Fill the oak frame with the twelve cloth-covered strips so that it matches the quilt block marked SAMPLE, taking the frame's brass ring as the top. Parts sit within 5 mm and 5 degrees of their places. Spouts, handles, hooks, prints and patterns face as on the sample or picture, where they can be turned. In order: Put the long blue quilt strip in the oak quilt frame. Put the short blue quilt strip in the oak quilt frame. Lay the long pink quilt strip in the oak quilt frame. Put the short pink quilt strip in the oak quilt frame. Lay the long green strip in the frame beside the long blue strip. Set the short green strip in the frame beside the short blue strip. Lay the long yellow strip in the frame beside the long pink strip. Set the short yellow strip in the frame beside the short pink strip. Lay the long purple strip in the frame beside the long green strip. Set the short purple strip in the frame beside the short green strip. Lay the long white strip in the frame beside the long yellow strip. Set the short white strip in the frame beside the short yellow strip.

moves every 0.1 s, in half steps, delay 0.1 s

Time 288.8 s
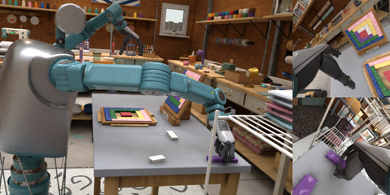C514 R576606465500600500517499401011t517528607i518564608m506544568e510539455 L482531602500600500412500452096t515512623i521394624m504394625e411508639

R493458509500492500500
R484460521500484500500m500500497
R474466533500474500500
R466472540500468500500e485474471
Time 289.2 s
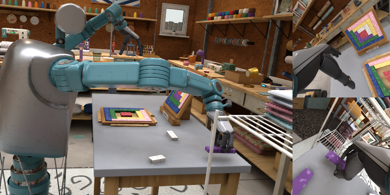C514 R573598468501600500526499403011t517528607i518564608m506544565e508535452 L482531602500600500412500452096t515512623i521394624m504394625e411508639

R462478546500464500500m500501498
R459488549501462502500
R460496549501462502500
R460500549500462500500
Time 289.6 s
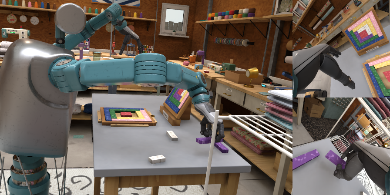C514 R565594478501600500551499414012t517528607i518564608m506545563e505531446 L482531602500600500412500452096t515512623i521394624m504394625e411508639

R460500549500462500500
R460500549501462502500e494494489
R460500547501462502500e495494491
R460500547502462499500e495494491
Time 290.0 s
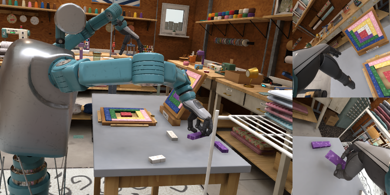C514 R556594488501600499573499432012t517528607i518564608m506545563e504531443 L482531602500600500412500452096t515512623i521394624m504394625e411508639

R460502549502460499500e495496493
R460500549501460502500
R460500549501462502500
R460500549501462502500
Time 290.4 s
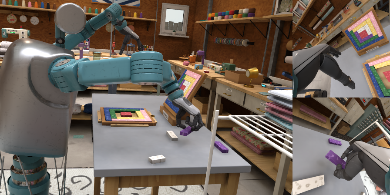C514 R548594499501600500590499456012t517528607i518564608m506545563e503530442 L482531602500600500412500452096t515512623i521394624m504394625e411508639

R460500549500462500500
R460500549502462499500
R460500549503462501500e502494506
R460502547501462502500e503492508
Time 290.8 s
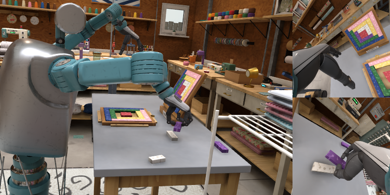C514 R539594509501600501599499483012t517528607i518564608m506545563e503530442 L482531602500600500412500452096t515512623i521394624m504394625e411508639

R460500547500462500500e502492510
R460500549500462500500e504494511
R460500549501462502500e505494513
R460500549501462502500e506494515
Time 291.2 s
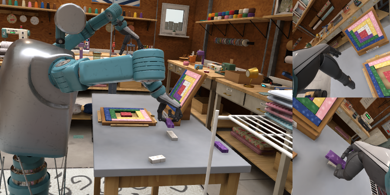C514 R530595520500600501599500511012t517528607i518564608m506545563e504528445 L482531602500600500412500452096t515512623i521394624m504394625e411508639

R459500549503460501500
R459500549503460501500
R460500549500462500500
R460500549500462500500
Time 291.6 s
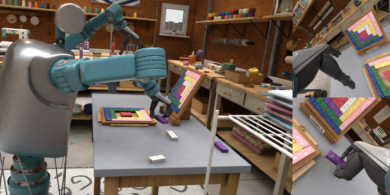C514 R522595530500600501592500540012t517528607i518564608m506545563e505527448 L482531602500600500412500452096t515512623i521394624m504394625e411508639

R460500549501462502500e508492523
R460500547501462502500e505490526
R462500548503462501500e506492528
R460502549503462501500
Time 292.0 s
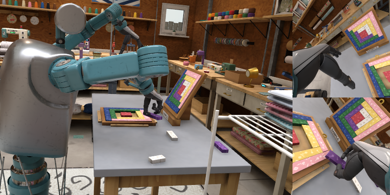C514 R513594541499600501577500564012t517528607i518564608m506545563e507526454 L482531602500600500412500452096t515512623i521394624m504394625e411508639

R460502549500462500500
R460500549500462500500
R460498549501462502500
R460500547501462502500
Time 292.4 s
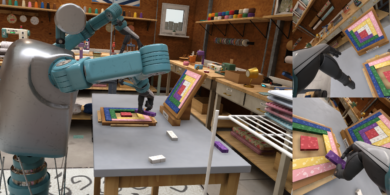C514 R505595551499600501556500583012t517528607i518564608m506545563e509525461 L482531602500600500412500452096t515512623i521394624m504394625e411508639

R460500547501460502500e503492542
R460500549502462499500e501490544
R460500549502462499500
R460500549501462502500
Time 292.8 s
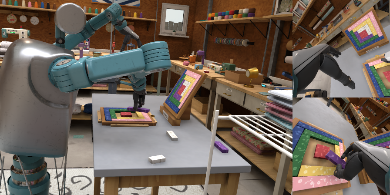C514 R496595562498600500530500595012t517528607i518564608m506545563e509523470 L482531602500600500412500452096t515512623i521394624m504394625e411508639

R464498546501464502500
R476500528500478500500
R493500509500492500500
R500500500
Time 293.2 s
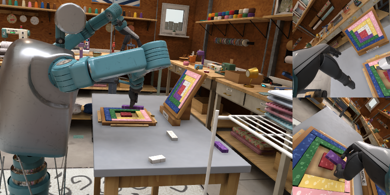C514 R490595569498600499509501600012t517528607i518564608m506545563e509523479 L482531602500600500412500452096t515512623i521394624m504394625e411508639

hold
R497500503500498500500
R484502521500484500500
R470508539501470502500e497502544
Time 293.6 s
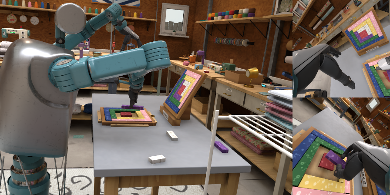C514 R489595570498600500507501600012t517528607i518564608m506545563e510523479 L482531602500600500412500452096t515512623i521394624m504394625e411508639

R465516543501466502500e497510550
R468520540500470500500
R476520528502478499500
R485518516500486500500
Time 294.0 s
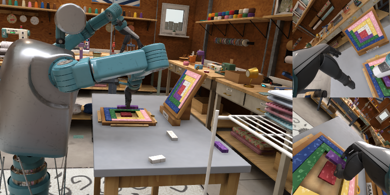C514 R482598579497600499484500599012t517528607i518564608m506545563e509526489 L482531602500600500412500452096t515512623i521394624m504394625e411508639

R492510507500492500500
R497504503
hold
hold
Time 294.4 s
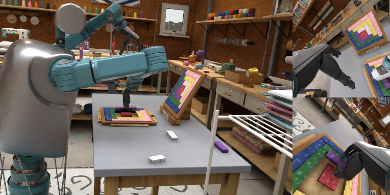C514 R481600580497600499479500598012t517528607i518564608m506545563e509528492 L482531602500600500412500452096t515512623i521394624m504394625e411508639

R499504498506502504500
R499508498509502507500
R499512498507500506500
R500512500
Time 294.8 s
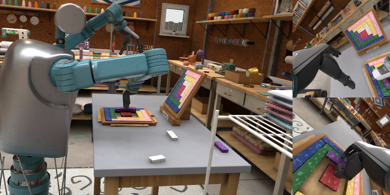C514 R480601580494600503480496598012t517528607i518564608m506545563e510530491 L482531602500600500412500452096t515512623i521394624m504394625e411508639

R500512500
R500510500
R500510500
R502508499
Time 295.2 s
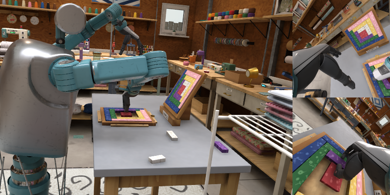C514 R480604580494600504480495598012t517528607i518564608m506545563e510532490 L482531602500600500412500452096t515512623i521394624m504394625e411508639

hold
R500502500
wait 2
Rt500503499i501496499
Rt500500501i500499500
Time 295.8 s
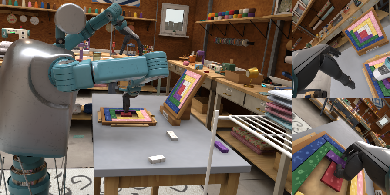C514 R480604580494600504480495598012t517528607i518564608m506545563e510533491 L482531602500600500412500452096t515512623i521394624m504394625e411508639

Rt500499500i500501500
Rt500498500i500502500
Rt500497501i500503500
Rt500496501i500504500
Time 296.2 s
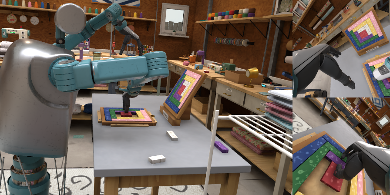C514 R480604580494600503480495598013t517527607i518566608m506545563e510533491 L482531602500600500412500452096t515512623i521394624m504394625e411508639

Rt499494501i499505499m500499504
Rt499494501m500498507
Rt499495500m500499509
hold
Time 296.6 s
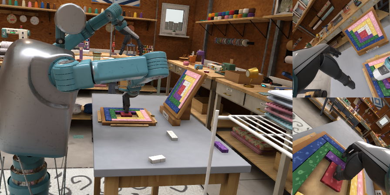C514 R480604580494600503480495598020t516522607i517571607m506543569e510533491 L482531602500600500412500452096t515512623i521394624m504394625e411508639

R502496499t500497499m500501504
R500486500m500500502
R508472493500504500500t500501500m500500502
R523460481500510500500t500503500
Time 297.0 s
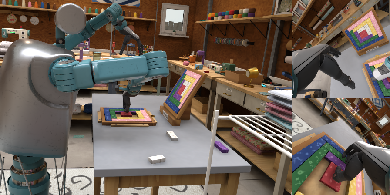C514 R481603580494600503480495598023t516520606i517571607m506543573e510532490 L482531602500600500412500452096t515512623i521394624m504394625e411508639

R544458462500520500500e499466447
R563466447499528498500e499466428
R574478436499532498500e498478420
R579492432497536499500
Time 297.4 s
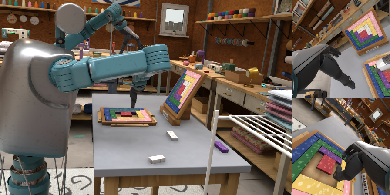C514 R491595571495600504496495600020t516522606i517571607m506543574e510526480 L482531602500600500412500452096t515512623i521394624m504394625e411508639

R583498431497538499500
R583500431497536499500
R582500429497536499500e488506428
R581500431497536499500e486504433
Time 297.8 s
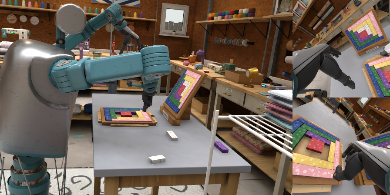C514 R509594556497600504523497597020t516522606i517571607m506543574e509526463 L482531602500600500412500452096t515512623i521394624m504394625e411508639

R581500431497536499500e485504442
R583502431497536499500e484510444
R583500431497536499500e484508451
R581500430497536499500e484508457
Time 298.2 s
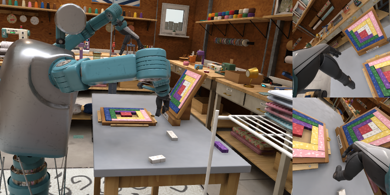C514 R527594541498600504548497587020t516522606i517571607m506543574e506528449 L482531602500600500412500452096t515512623i521394624m504394625e411508639

R581500431497538499500e485508465
R584500433497538499500e486520469
R583500431497536499500e489522470
R582500429497536499500
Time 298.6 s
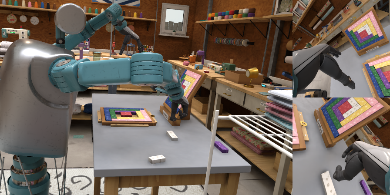C514 R544594526499600503571499571020t516522606i517571607m506543574e503530441 L482531602500600500412500452096t515512623i521394624m504394625e411508639

R581498431497536499500
R581500431497536499500
R583506431497536499500
R583516431497538499500e505504507
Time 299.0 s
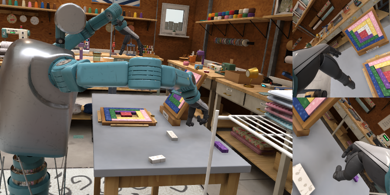C514 R562594511500600502587499550020t516522606i517571607m506543574e501533438 L482531602500600500412500452096t515512623i521394624m504394625e411508639

R579522437497536499500e511502517
R572524441497532499500e511508517
R557522451500524500500e510508515
R539520466500516500500
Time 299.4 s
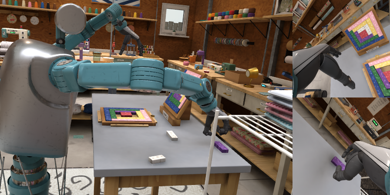C514 R578599497500600500596500526020t516522606i517571607m506543574e503535440 L482531602500600500412500452096t515512623i521394624m504394625e411508639

R522514483497510499500
R509506495
hold
R500500500
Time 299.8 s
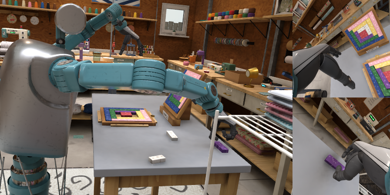C514 R582601494500600500598500520020t516522606i517571607m506543574e504536443 L482531602500600500412500452096t515512623i521394624m504394625e411508639

hold
R500510500
R498526501502500499500
R499532503
R500526500
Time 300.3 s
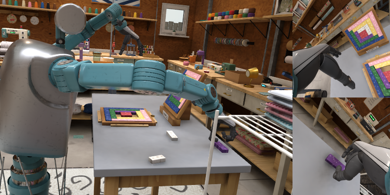C514 R582604494500600500598500521020t516522606i517571607m506543574e505537443 L482531602500600500412500452096t515512623i521394624m504394625e411508639

R500516500
hold
hold
hold
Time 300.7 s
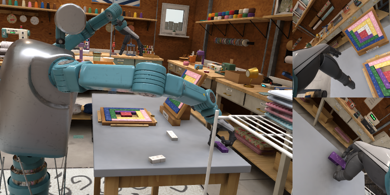C514 R582608494500600500598500520020t516522606i517571607m506543574e505538443 L482531602500600500412500452096t515512623i521394624m504394625e411508639

Rt501504500i501495500
hold
hold
Rt500502500i500495500
Rt500502500i500495500
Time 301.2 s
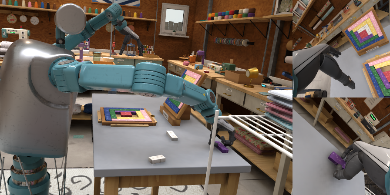C514 R582608494500600500598500520014t517526606i518567607m506543574e505538443 L482531602500600500412500452096t515512623i521394624m504394625e411508639

Rt500502500i500495500
Rt500499500i500499500
Rt500502499i500498498m500500498
Rm500500497
Rt501504499i501496499m500500497
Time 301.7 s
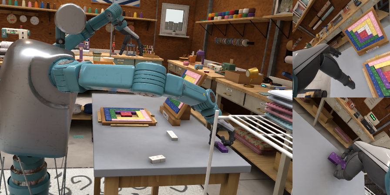C514 R582607494500600500598500520012t517527606i518564608m506543573e505538443 L482531602500600500412500452096t515512623i521394624m504394625e411508639

R500496500i501495499m500500497
R500486500t500504498i501494498m500500497
R497472503t500505498i501493497m500500497
R488460509m500500497
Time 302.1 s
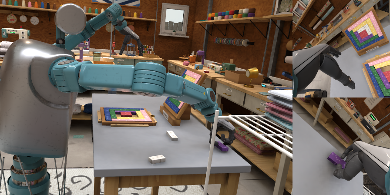C514 R582605494500600500598500520011t518528607i518564608m506543569e505538443 L482531602500600500412500452096t515512623i521394624m504394625e411508639

R473458519
R452462531m500500497
R431470545e488478485
R418474554501500502500i501493497m500500497e490476491
